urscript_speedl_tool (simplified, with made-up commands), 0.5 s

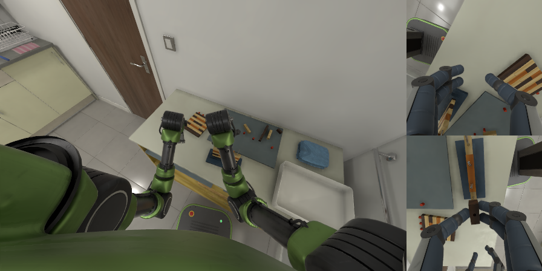R 75 578 349, 0 100 0, -35 0 -94, 11, tips 0 -14 145, 12 14 147, -12 14 147. L -122 645 413, 0 100 0, -5 0 100, 35, tips 0 27 145, 12 -25 146, -12 -25 147. Base. Camera 800, 0 84 54, 100 0 0

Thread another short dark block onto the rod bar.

right: speedl(in_tool([-0.002, -0.004, 0.013, -0.06, 0.00, 0.00]), a=5)
right: rq_move(255)
right: set_thumb([0.000, -0.002, 0.001])
right: set_index([0.000, 0.000, 0.000])
right: set_middle([0.000, -0.002, -0.001])
left: speedl(in_tool([0.000, 0.000, 0.000, 0.00, 0.00, 0.00]), a=5)
left: rq_move(184)
left: set_thumb([0.000, 0.000, 0.000])
left: set_index([0.000, 0.000, 0.000])
left: set_middle([0.000, 0.000, 0.000])
set_base([0.000, 0.000, 0.000])
